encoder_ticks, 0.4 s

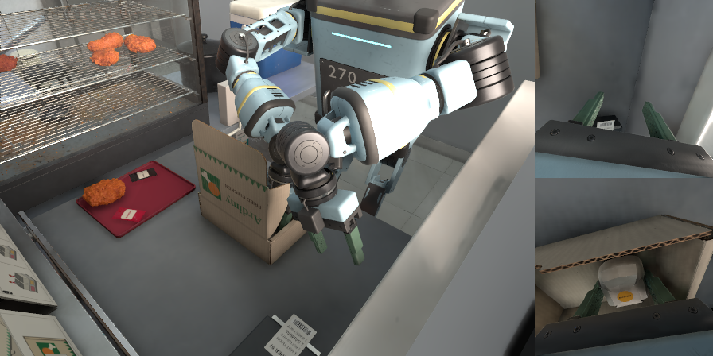R joints 105 -1 -115 75 -102 63 -97, 526 41 30, 27 -1 -96, 0 100 0, 67. L joints 121 15 -126 58 -77 91 -145, 600 259 171, -10 41 -91, 5 91 41, 68. Torso joints 476. Base. Camera 979 409 630, -60 -51 -61, -66 75 3
3245,2041,744,2902,886,2765,940,67,3427,2220,616,2706,1175,3081,394,68,476,0,0,2048

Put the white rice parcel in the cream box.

3239,2040,741,2898,880,2760,942,66,3426,2220,616,2705,1175,3081,394,68,476,0,0,2048
